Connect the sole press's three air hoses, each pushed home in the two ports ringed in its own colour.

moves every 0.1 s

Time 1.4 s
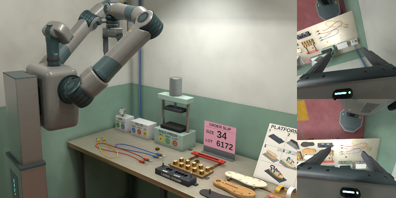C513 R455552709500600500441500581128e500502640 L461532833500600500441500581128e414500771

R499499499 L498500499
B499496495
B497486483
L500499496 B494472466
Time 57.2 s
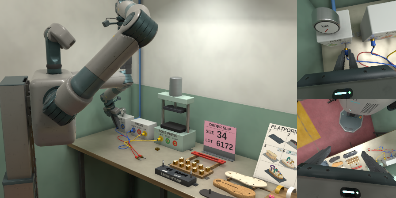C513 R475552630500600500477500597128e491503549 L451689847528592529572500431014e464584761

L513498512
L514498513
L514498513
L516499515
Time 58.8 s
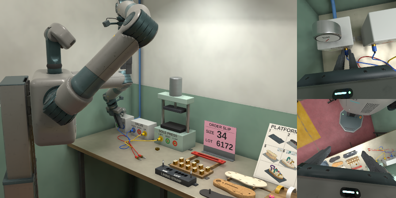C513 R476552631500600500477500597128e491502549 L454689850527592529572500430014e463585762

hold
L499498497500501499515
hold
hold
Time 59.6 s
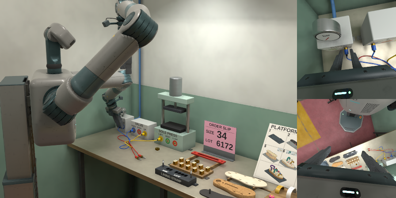C513 R475552630500600500477500597128e491502549 L454688849528592528571499430029e463584762

L502471469500507500500
L505470458500514500500
L509475452500521501500
L511481449500524501500
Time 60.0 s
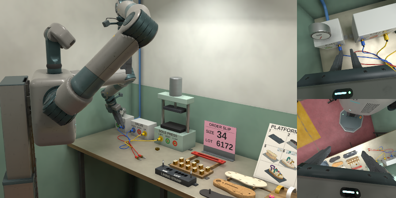C513 R475552630500600500477500597128e491502548 L455680839531591525563500422029e469576756

L513486448499526501500
L514488447499526500500
L516490445499526500500
L517492443499526500500
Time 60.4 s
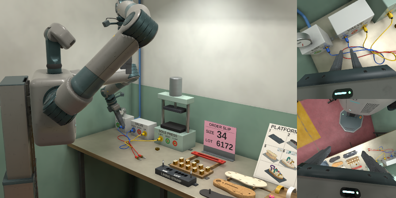C513 R476552630500600500477500597128e491502549 L459676823536592516540500408029e474573749

L519493441499526500500e519492472
L519495440499526501500e520493469
L520497439500526501500e520495467
L520498438500527501500
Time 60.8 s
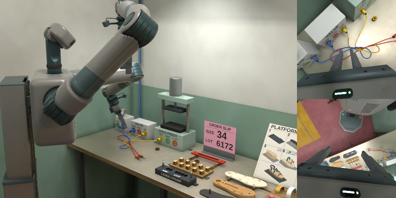C513 R476552630500600500477500597128e491502549 L465675807539592507517500401029e480570740

L521499437499527500500
L521500437499526500500
L522502437499526500500
L522503437500526501500
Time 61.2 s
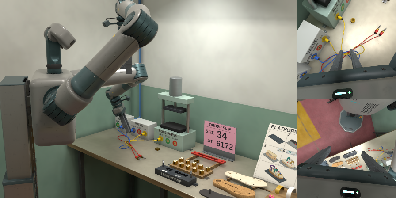C513 R476552630500600500477500597128e491502549 L471675788539592496488501401029e486570728

L522504438500526501500
L522505438500526501500
L522507439499526500500
L522509440499526500500e512505455
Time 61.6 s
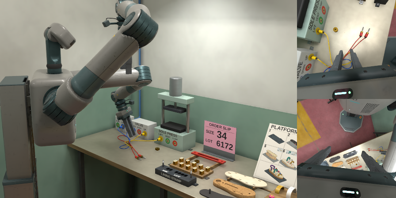C513 R476552630500600500477500597128e491502549 L479677767534593485458501409029e492572714

L521511442499526500500
L521512445500526500500
L520516447500525500500
L519519451500522500500
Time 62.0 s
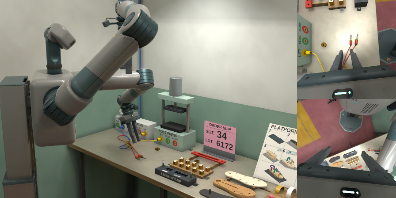C513 R476552630500600500477500597128e491502549 L485680752530593477438500422029e495574700

L515522460500516500500
L511523471500510500500
L506518483
L502511492
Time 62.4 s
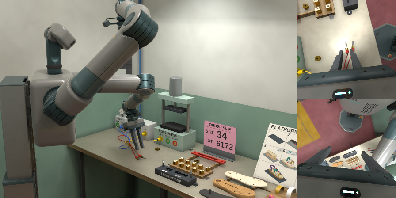C513 R476552630500600500477500597128e491502549 L490688739525593472425500434029e495579691

L500505497
hold
hold
hold
hold
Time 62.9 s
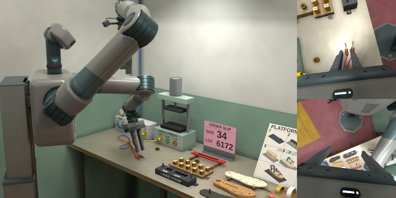C513 R476552630500600500477500597128e491502549 L490689739525593472425500434029e495580690

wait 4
L499509501
L499518501500499500500
L499524500
L499523500
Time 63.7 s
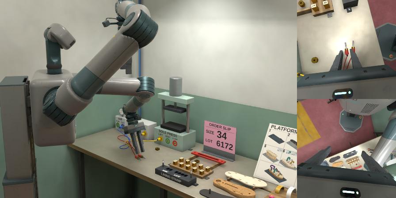C513 R476552630500600500477500597128e491502549 L490693739525593472425500434029e495583691

L500516500
L499511500
L498511499500500500471
hold
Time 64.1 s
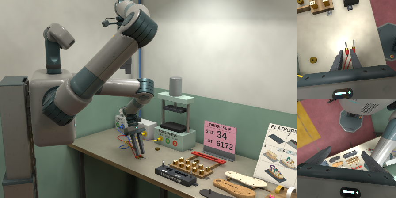C513 R475552630500600500477500597128e491502549 L491695740525593472425500434027e495585692

hold
hold
L498500499
L498490500
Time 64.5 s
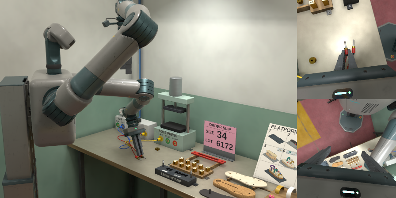C513 R475552630500600500477500597128e491503549 L490696739525593472425501434012e495585692

L495476503500497501500e501480500
L492462510500491500500
L488458515500484500500
L489465516500483500500
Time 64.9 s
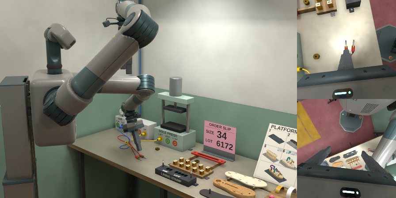C513 R476552630500600500477500597128e491502549 L489690741526593474428500430000e495578693

L492479511
L496491506499494500500
hold
hold
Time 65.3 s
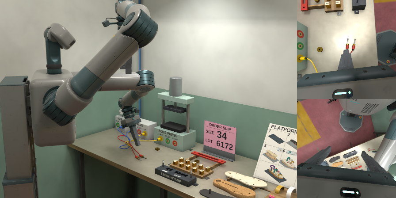C513 R475552630500600500477500597128e491502549 L487683744529593477438500422000e495574695

L499499500
L499499499500500500529
L501501497500503500500
L505505493500506500500
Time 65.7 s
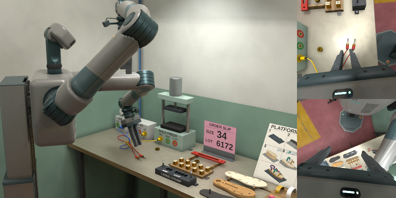C513 R476552630500600500477500597128e491502549 L487683744529593476438500422029e495574695

L509509489500511500500
L512511486500515500500
L511512487500515500500
L509511489500514500500
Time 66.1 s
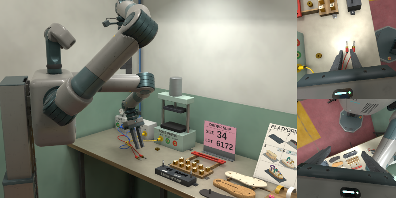C513 R476552630500600500477500597128e491502549 L490686741526593473428500431029e495577692

L505509493500510500500
L502507496
hold
hold
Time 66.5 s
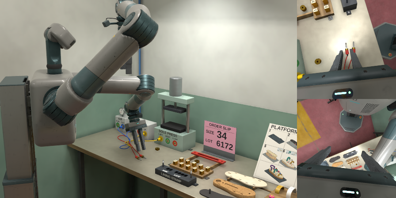C513 R476552630500600500477500597128e491502549 L492689739523593471422499437029e495580691

hold
hold
L499509499501500499494
L500518498
L500525498
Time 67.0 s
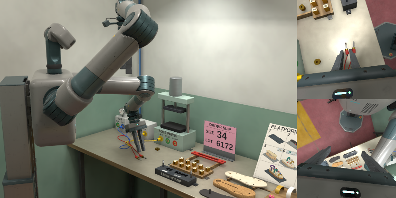C513 R476552630500600500477500597128e491502549 L492691739524593471422500437023e495581691

L499524499
L499518500
L499510500500500500500
L499504500
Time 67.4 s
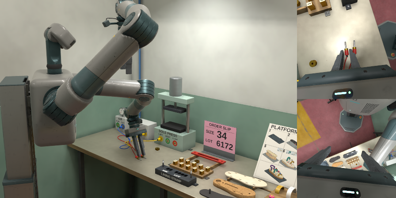C513 R476552630500600500477500597128e491502549 L492698739524593471422500437023e495586692

hold
hold
L499499500500500500477
hold
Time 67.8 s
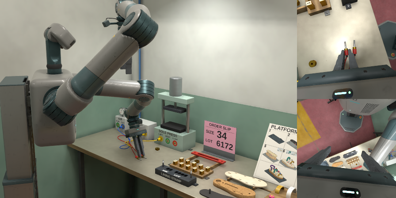C513 R476552630500600500477500597128e491502549 L492698739524593471422500437015e495587692

hold
hold
L499493500
L498482501
L496470505500497500500
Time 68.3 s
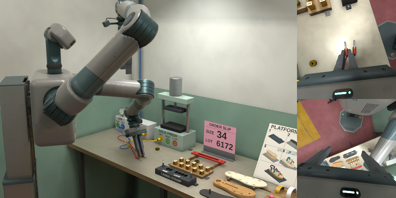C513 R476552630500600500477500597128e491502549 L492697739524593471422500437014e495586691

L492459510500491500500
Re502502500 L488458516500484500500e500467510
L486462521500478500500
L484470525499475500500
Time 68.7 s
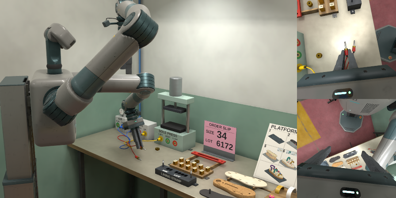C513 R476552630500600500477500597128e491502549 L489685743527593475431501428014e495576693

L483477527499473500500
L483482530500473500500
L483485533500473500500
L483488535500473500500
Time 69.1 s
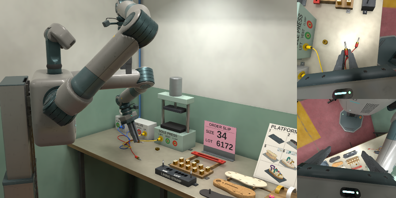C513 R476552630500600500477500597128e491502549 L485679751533593482451500413014e494570700

L483490537500473500500
L483492539500473500500
L483494540501473500500
L484496541501473500500
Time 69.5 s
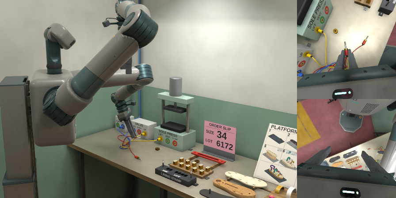C513 R476552630500600500477500597128e491502549 L480676764537593493482500402014e493568708

L485498542501473499500
L486500543501473499500
L487501543501472499500
L489503544501472500500
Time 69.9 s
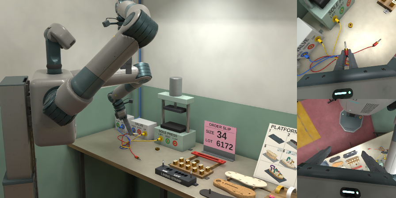C513 R476552630500600500477500597128e491502549 L476676777538592504511500401014e491567716

L490504544500473500500
L492506544500473500500
L493507544501473500500
L495509543501473500500
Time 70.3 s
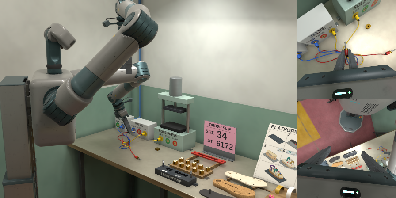C513 R476552630500600500477500597128e491502549 L473678789536593513535500406014e488568723

L498511542501473500500
L501513541501474500500
L505517541501475500500
L508519538501480499500
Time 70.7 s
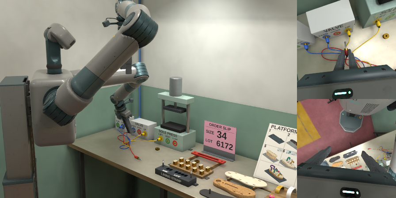C513 R475552630500600500477500597128e491502549 L473682804529593524563500422014e486570728

L511519533501487499500
L510516524
L507510514e496509509
L504505506
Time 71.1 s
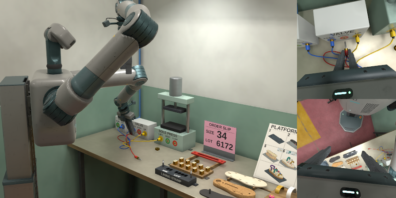C513 R476552630500600500477500597128e491502549 L476688812527592527571500430014e485574732

hold
L500500500500500500500
hold
hold
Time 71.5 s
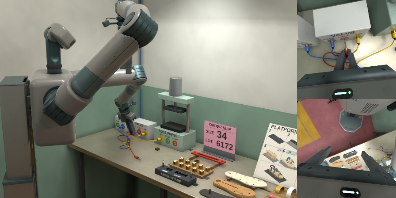C513 R475552630500600500477500597128e491502549 L477689814527592527571500430014e484574733

hold
L499498499
hold
L499497498
L499497497
hold
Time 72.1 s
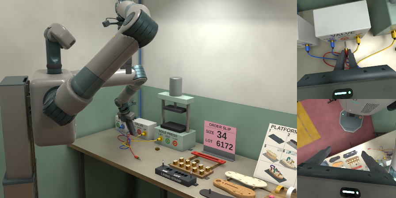C513 R475552630500600500477500597128e491502549 L477689814527592527571500430014e484574733

L500498498
hold
hold
L502499502
L505499505499500501500
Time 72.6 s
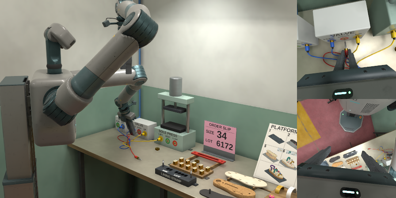C513 R476552630500600500477500597128e491502549 L477689813527592527571500430014e484574733

L508500509
L510499512
L512499514
L513498514
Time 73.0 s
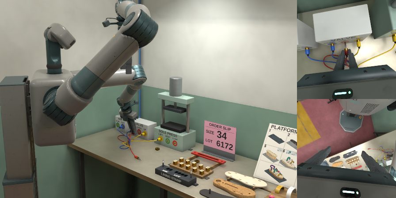C513 R476552630500600500477500597128e491502549 L480689817526593526572500430014e483574735

L513498513
L513498512
L513498513
L513498513
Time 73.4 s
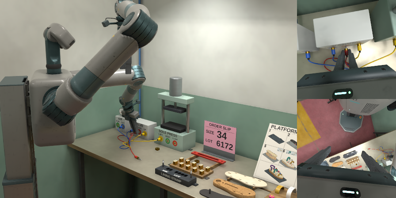C513 R475552630500600500477500597128e491502549 L482689819525594525571500430014e482575737

L516499516
L517499517
L517499517
L514498514
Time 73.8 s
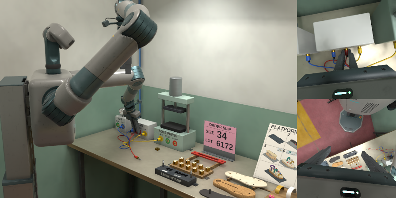C513 R475552630500600500477500597128e491503549 L484689821524594524572500430014e482576738

L510498509
L507498506
L503498503
L500498499
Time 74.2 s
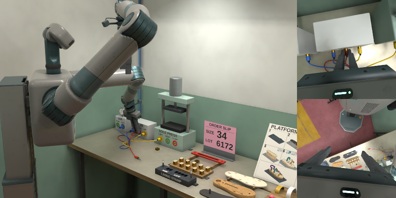C513 R475552630500600500477500597128e491503549 L484689821524594524572500430014e482576738

L499498498
L498498497
hold
hold
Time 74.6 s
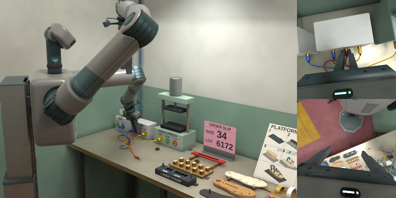C513 R476552631500600500477500597128e491502549 L484689821525593526572500430014e483575737

hold
hold
L499498497500500499515
hold
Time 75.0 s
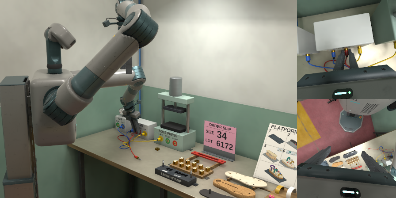C513 R476552630500600500477500597128e491502549 L484689821526593526572500430029e483575737

hold
hold
L499497498
L497488492500501500500
